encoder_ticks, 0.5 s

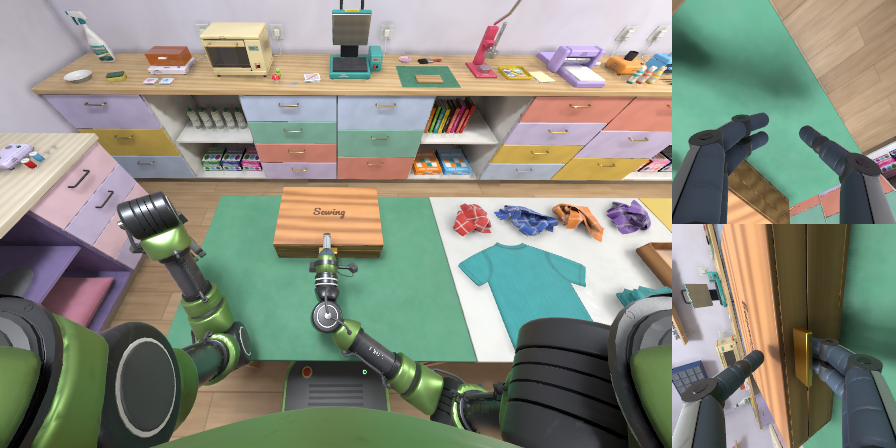R joints -57 -13 116 -94 -56 -98, 467 26 892, 87 0 -50, -50 0 -87, 41, tips 0 -31 145, 12 27 146, -12 27 147. L joints 24 9 138 -16 -109 -167, 414 402 962, 0 0 -100, 67 74 0, 33, tips 0 26 145, 12 -25 146, -12 -24 146. Torso joints 538. Base. Head 0 55. Camera 103 1 1533, 57 0 -82, 0 -100 0
1396,1894,3367,982,1412,929,41,0,-31,145,12,27,146,-12,27,147,2324,2155,3623,1867,802,150,33,0,26,145,12,-25,146,-12,-24,146,538,0,0,2048,2047,2675

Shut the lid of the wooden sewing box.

1386,1887,3367,975,1401,938,61,0,-39,145,12,41,146,-12,41,146,2323,2156,3623,1867,802,150,33,0,26,145,12,-25,146,-12,-24,146,538,0,0,2048,2046,2674
